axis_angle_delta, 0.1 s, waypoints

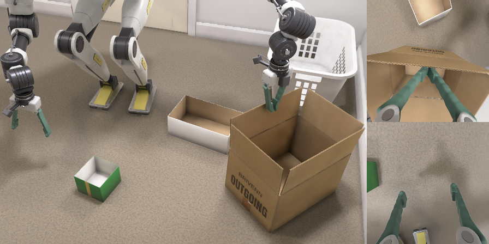R 499 -208 192, 0 -12 -99, 0 -99 12, 124. L 362 704 336, 1 2 -100, -66 75 1, 0. Camera 1455 588 1176, -74 -14 -66, -19 98 0

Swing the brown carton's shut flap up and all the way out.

right position: 0.0 0.0 0.1; rotation: -0.72 0.65 0.24 0.1
left position: -4.7 -4.5 -2.0; rotation: 0.35 -0.23 -0.91 19.5; gripper: 0.0
